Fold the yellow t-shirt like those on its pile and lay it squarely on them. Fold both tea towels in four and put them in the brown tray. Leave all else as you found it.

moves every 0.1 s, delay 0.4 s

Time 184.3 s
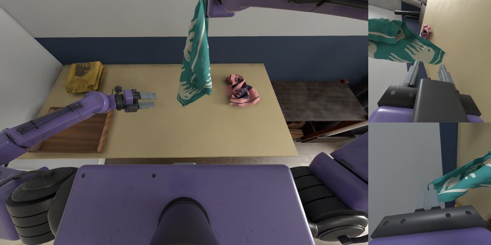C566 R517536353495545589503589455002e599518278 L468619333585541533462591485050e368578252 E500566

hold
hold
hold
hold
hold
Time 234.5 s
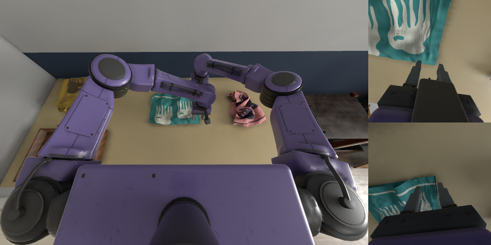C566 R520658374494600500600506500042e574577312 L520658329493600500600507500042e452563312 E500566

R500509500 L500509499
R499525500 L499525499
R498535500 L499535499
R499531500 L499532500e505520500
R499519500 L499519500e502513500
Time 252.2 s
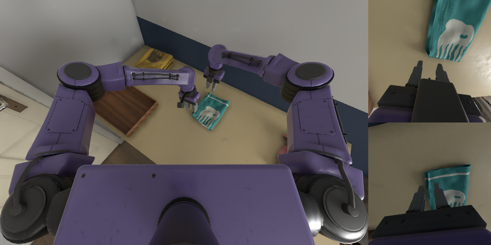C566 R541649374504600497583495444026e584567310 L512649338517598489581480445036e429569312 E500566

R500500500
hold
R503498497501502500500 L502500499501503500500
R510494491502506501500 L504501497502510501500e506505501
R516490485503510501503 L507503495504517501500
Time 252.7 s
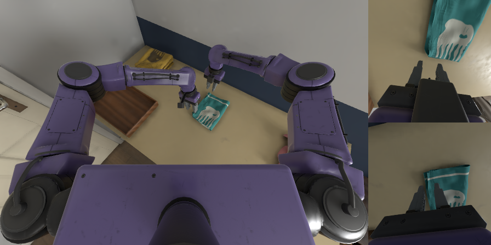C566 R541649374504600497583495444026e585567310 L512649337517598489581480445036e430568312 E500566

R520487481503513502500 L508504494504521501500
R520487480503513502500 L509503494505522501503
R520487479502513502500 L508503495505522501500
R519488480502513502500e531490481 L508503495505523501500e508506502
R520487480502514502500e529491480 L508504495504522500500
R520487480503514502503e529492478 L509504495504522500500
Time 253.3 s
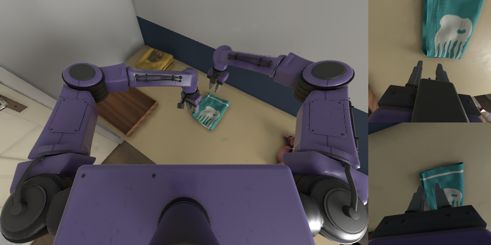C566 R546646370503600500577498436029e592563307 L514649336514598490571483432036e432570313 E500566

R520488480503514501500 L509504495504522501500
R520488480503513501500 L509503495505522501500
R520488480503513501500 L508503494505522501500
R520487480502513502500 L508504494505522500503
R520487480502513502500 L508504495505522501500
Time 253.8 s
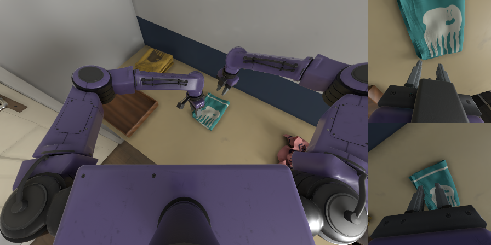C566 R554640361500600504562503422032e606558298 L517651334510599492545488412039e436572313 E500566

R520487480502513502504 L509504495504522501500e507506499
R520487480503513501500 L509503495504522501500e507507499
R521488480503513501500 L509503495504522500500e505508499
R520487481503514501500 L509503495505522500500e506506499
R520488481503514502500 L509503494505522501503
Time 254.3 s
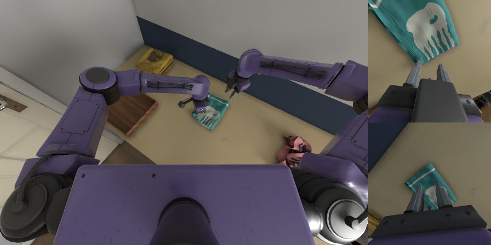C566 R564634352499600509544509410032e618554285 L522653332507600497510496401042e441574313 E500566

R520487481503514502500e518510468 L509503495505522501500
R520488480502513501503 L509503495505522501500
R520488480502513501500 L509504495505522500500
R520487480503513501500 L509503495504522500500
R520487480503513502500 L508504495504522500500
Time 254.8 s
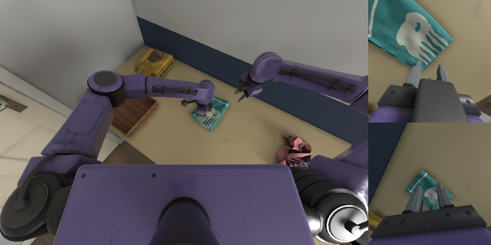C566 R573629343499599515524515404036e627556272 L526654329505600502477503403045e444577312 E500566

R517489483502511501500 L507503496504519501500e506505499
R511493490501507501500 L505502497e503505499
hold
R500500500 L500500501500501500500
hold
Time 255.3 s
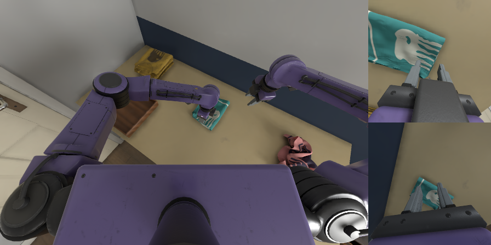C566 R581624336499598519507519402039e633561260 L529655328506600506450508414045e446577312 E500566

hold
hold
hold
hold
L499500500
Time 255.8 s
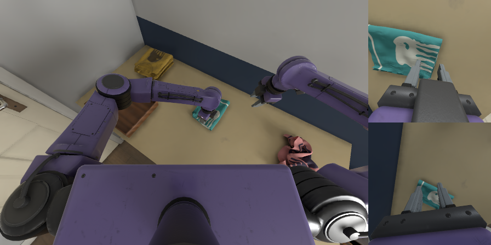C566 R583622333500598520500520402039e634564255 L530656327506600508441510420045e447579312 E500566

hold
L499500500
hold
hold
L499510501
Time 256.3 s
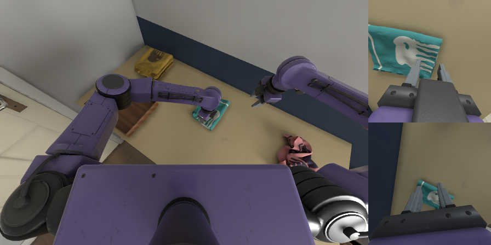C566 R583622333500598520500520402039e634564255 L530656327506600508441510420045e447579312 E500566

L498519501
L497528501
L498529501e501518496
L498526501
L500522500
L500514501
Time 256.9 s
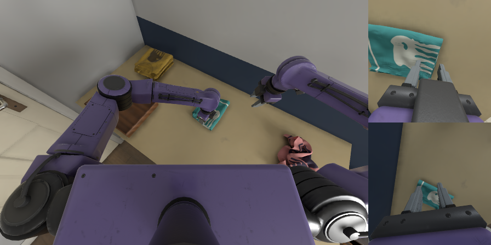C566 R583622333500598520500520402039e634564255 L530661327506600508441509420045e447581312 E500566

L502507502500500500494
L502504503
L504504505501500499493
L504504506
L504503506501500499492
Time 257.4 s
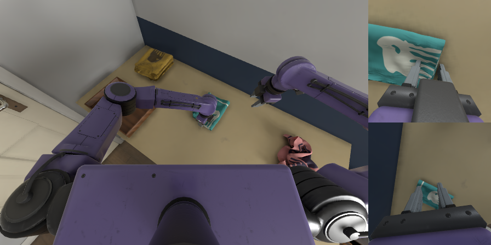C566 R583622333500598520500520402039e634564256 L529669328505600507441509420045e449586311 E500566

L504503506
L504503506501500499493
L504503505
L503503504500500500493
L503503504
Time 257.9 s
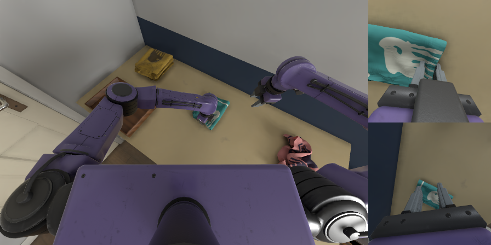C566 R583622333500598520500520402039e634564256 L530669329505600507441509420027e450586311 E500566

L503503504
R500500501 L502503504500500500493
L501503502500500500493
R500500501 L500504501500500500494
L500504501500500500494
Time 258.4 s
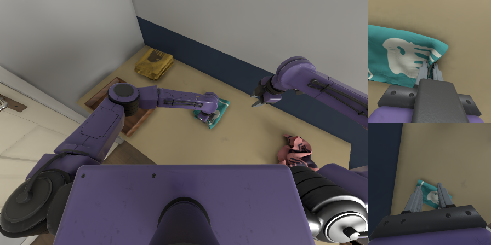C566 R583622333500598520500520402039e634564256 L532669331506600508441510420015e451586310 E500566

hold
hold
L500497501
L500485503e497494502
L502471505e498486504
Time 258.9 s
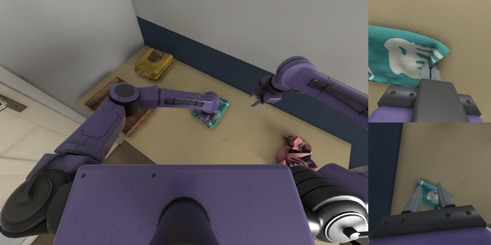C566 R583622333500598520500520402039e634564256 L532669332506599508441510420006e452587310 E500566

L504458508e497481504
L505460507
L503474505
L501490501
hold
hold
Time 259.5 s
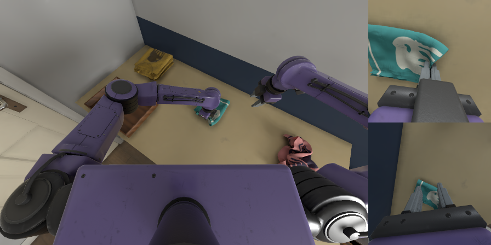C566 R583622333500598520500520402039e634564255 L533661333506599508441510420006e451583311 E500566

hold
hold
L502491503
L503481507
L505468513
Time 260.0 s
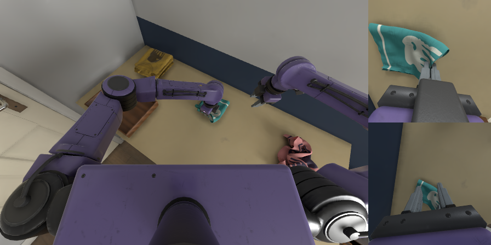C566 R583623333500598520500520402039e634564255 L533655334506600508441510420006e451580311 E500566

L505461515e504482501
L504455516e503483501
L502453515501500499500
L498452514502500499500
L495452513502500498500
L490453512502500498500e486477501
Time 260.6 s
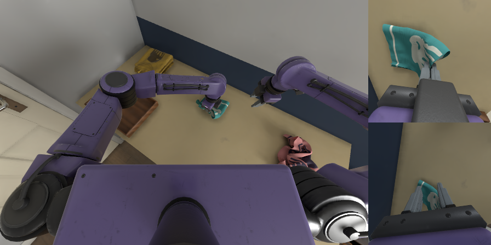C566 R583623333500598520500520402039e634564255 L535644338506599508441510420006e452573312 E500566

L485456512502500498500e482480501
L478461513503499498500e476482501
L472465513e472483500
L466470514502499499500e469488500
L461473514
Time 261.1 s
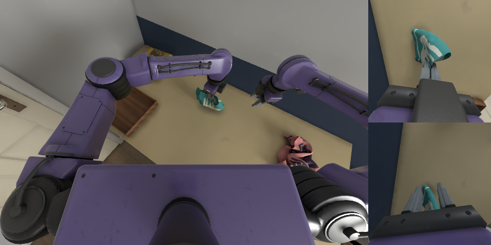C566 R583622333500598520500520402039e634564255 L534625343508599510441513420006e450564312 E500566

L457479513501499499500
L454482513502499499500
L452485513502499499500e457496493
L451487513e459500492
L451489513501499499500e461503491
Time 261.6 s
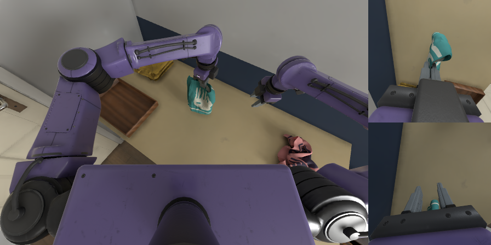C566 R583622333500598520500520402039e634564255 L522610349510599514442517420006e438559312 E500566

L451492513e464503490
L452494513e465503488
L452494513501500500500e467503487
L453495513501500499500e468504486
L453496513e469505485
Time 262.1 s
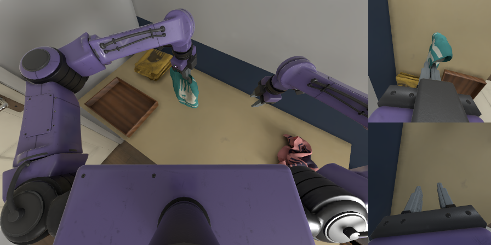C566 R583622333500598520500520402039e634564255 L499603355512598517444520420006e417557308 E500566

L453498513501499499500e471507485
L453499513
L453500513
L453500513501499500500
L454501513
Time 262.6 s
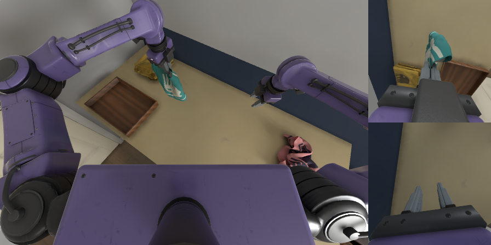C566 R583622333500598520500520402039e634564255 L479601361513598518444522420006e403559302 E500566

L454501514e481507485
L454502514501500499500e484509488
L454502514e485510488
L454502514502500499500
L454502515
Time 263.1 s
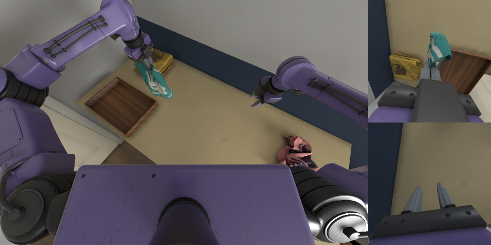C566 R583622333500598520500520402039e634564255 L459601366513597519445523420006e393561296 E500566

L454502515
L454502515501500500500
L454502515502499500500
L454502516502500499500e494506494
L454502516e497507497
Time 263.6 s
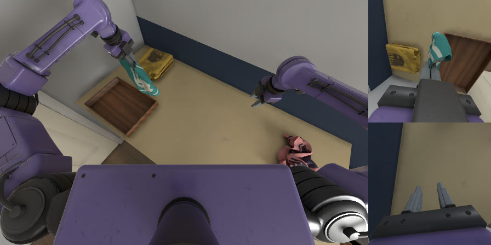C566 R583622333500598520500520402039e634564255 L439602373515597521445525420006e387564291 E500566

L453503516501500499500
L454503516
L455502516502499500500
L460501514502500500500
L467501512
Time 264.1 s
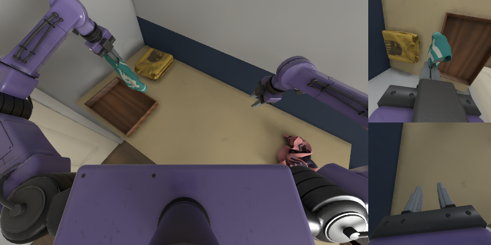C566 R583622333500598520500520402039e634564255 L421603379516596522446527421006e385566289 E500566

L475501509501500500500
L483501507
L490500504
hold
hold
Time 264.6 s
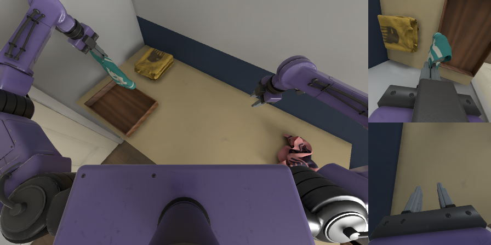C566 R583622333500598520500520402039e634564255 L401604385517596524446529421006e387566290 E500566

hold
hold
hold
hold
hold
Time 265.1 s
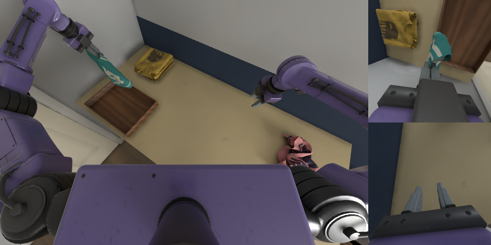C566 R583622333500598520500520402039e634564255 L398604387516596524446529421006e387566291 E500566

hold
hold
L500507499501500499500
L499514498502500498500
Re500500501 L498524497504500497500e489514489
